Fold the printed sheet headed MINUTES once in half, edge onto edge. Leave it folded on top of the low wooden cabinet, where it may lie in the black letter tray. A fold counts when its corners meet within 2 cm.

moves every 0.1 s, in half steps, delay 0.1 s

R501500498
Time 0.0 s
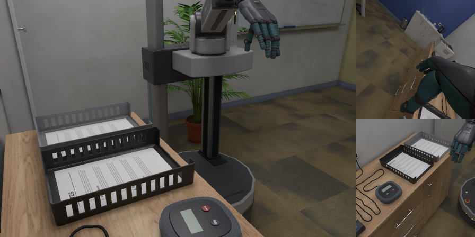C522 R558532460500600500545500411093t515490622i521603619m504605623r487605619l472601598e540492506

Rm500499500
Ri498500500m500485501r500493502l500498501
Ri496500500m500461494r500464501l501481507
Ri495500500m501442477r501442485l504457503
Rm502448466r503438464l509439482
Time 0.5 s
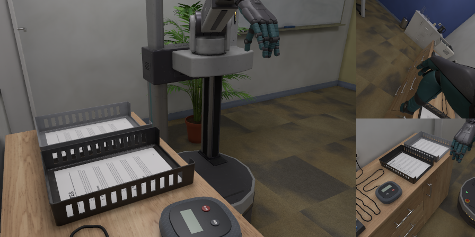C522 R558532460500600500545500411086t515490622i519603619m504579622r487584623l472591603e540492506

Rm502469470r504460461l509451468
Ri499500500r503483471
Rm501497493r501496487l503492484
Rl502498494
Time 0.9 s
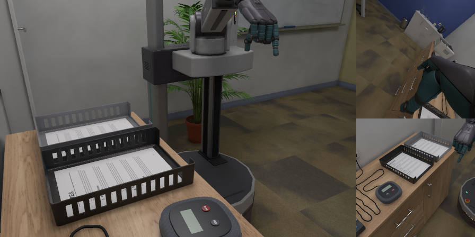C522 R558532460500600500545500411065t515490622i516603619m506537589r491532582l480534575e540492506

R489506495500504500500t500504500i500497501r500500497l502499497
R470516487500512500500t500508500i500494502l501500498
R450526478500522500500t500510500i499491503
R435534471502530501500t500511500i499490503
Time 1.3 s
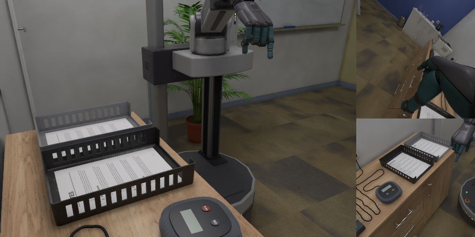C522 R554534458501600500540499408057t515496622i516599620m506536587r491532578l481532571e539493506

R422538468502534501500t500511500i500489502
R416540466500536500500t500511500i500489502
R414542465499538502500t500503500i500496501m500500499
R412544465499540502500t501517499i501483501m500499496r500499497l501500497
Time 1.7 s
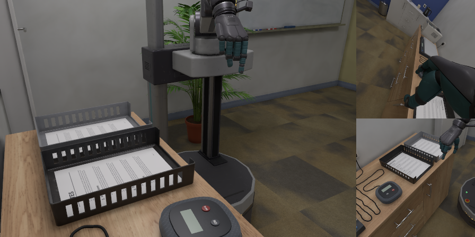C522 R539542453501600501519500402040t515507622i515588622m506536587r491532578l481532571e531499503

R412544465499540502500t500497500i500497500m499500500r500499500l501500500
R412544465501540502500t500499500m500500501
R412542465501538502500t499496500r500500501
R412542465499538502500i500501500
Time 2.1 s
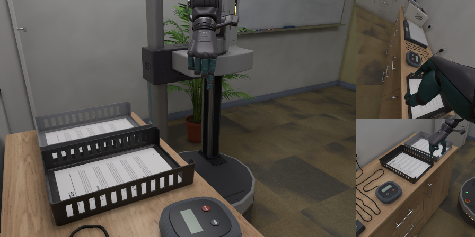C522 R518552445501600501487501401034t515510622i515581623m506536586r491531578l482532570e522506497

R414544465499538502500t501514498i501486499m500499497r500500497l501500498
R414544465499540502500t500501500i500501500m500500501r500501500l501500500
R414544465499540502500t500507499i500497500m500500499r500500499l501500500
R413542463501538502500t499494501i499509500m500501502r500500501l500501501
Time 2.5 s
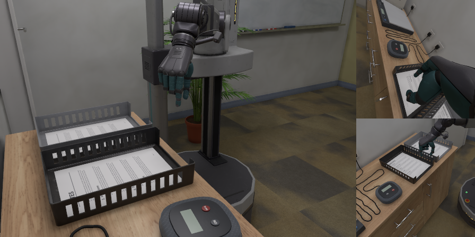C522 R499561437502600501459502409024t515517622i516577623m506536586r492531577l482532570e513513489

R415542464501538502500
R414546465499540502500
R418552467499540502500
R420558465502538501500
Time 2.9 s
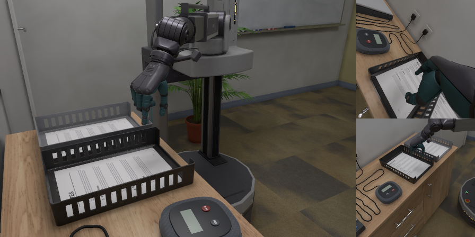C522 R481571430502600501435502424032t514513622i515583623m506537587r492531578l481533570e503521479

R428566467502536501500
R440574471499534502500
R455582477499530502500
R470586481501526502500
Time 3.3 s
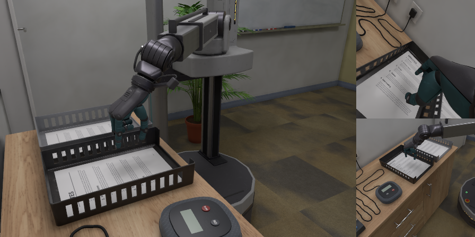C522 R466586424503600501418503443033t515512622i515583623m506537587r492531578l481533570e494532467

R483576487501520502500
R491558489499514502500
R495536495
R499514498500502500500
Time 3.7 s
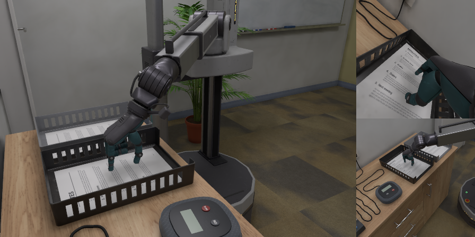C522 R462600421502600501411502454033t515512622i515583623m506537587r492531578l481533570e491546461

hold
hold
R502500499
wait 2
R502500499
hold
R502500499
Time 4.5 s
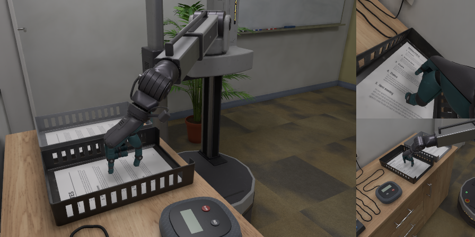C522 R462601421502600501411502455033t515512622i515583623m506537587r492531578l481533570e491548460

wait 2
R499500498
R491506493
R482514491
R480518490
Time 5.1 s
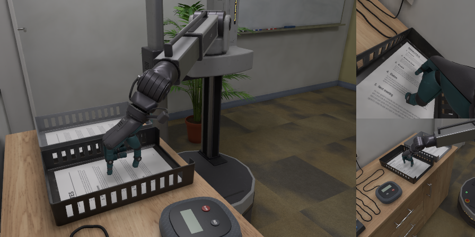C522 R461602420502600501411502455033t515512622i515583623m506537587r492531578l481533570e491548460

R486518492
R493514494
R499510498
R502506499
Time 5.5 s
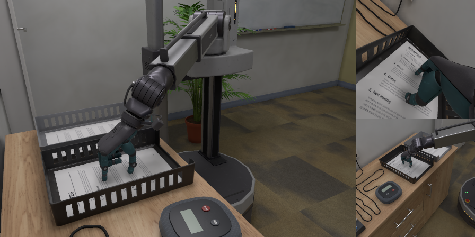C522 R458606419502600501411503455033t515512622i515583623m506537587r492531578l481533570e488551458

R502508501
Rt501500500
hold
R501506498
Rt501500500
hold
R502506501500502500500t501502500
Rt501507499i501496500m500499498r500499498l501499499
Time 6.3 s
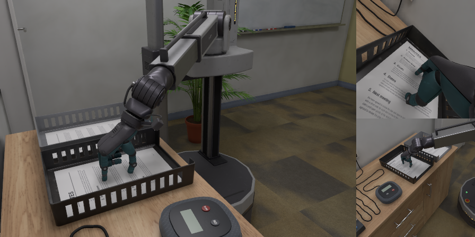C522 R458606419502600501411502455033t515512622i515583623m506537587r492531578l481533570e487551458

Rt501512498i501491500m500498496r500499496l501499496
Rt501516498i501485500m500498496l502499496
R502506499t502525494i502473497m500498496r500499496l502499496
Rt502526492i503468494m500498496r500499496l502500496
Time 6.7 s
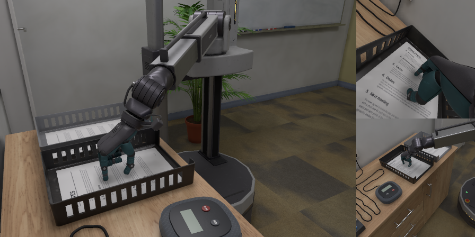C522 R458606419502600501411502455020t516522621i516579623m507535584r492530575l482532567e488551458

Rt503524491i504470491m500498496r500499496l501500496
R501500498500500500500t501517494i503479492m500499496r500499496l501499496
Rt501513496m500499496r500499496l501499496
Rt501513495i501485493m500499496r500499496l500500496
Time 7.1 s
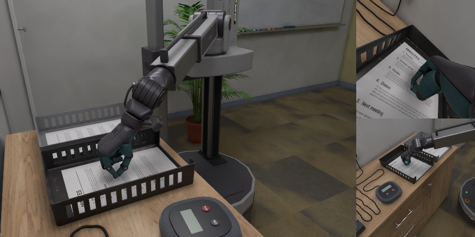C522 R458606419502600500411502455000t517544615i519553619m507533579r492529571l483531561e488552458

Rt502514494i502483492m500499496r500499496
Rt501514493i501481491m500499496r500499496
Rt498490506i495516503m500502507r499502507l500501509
R502498501t498492506i497514503m500504512r499503511l499501513
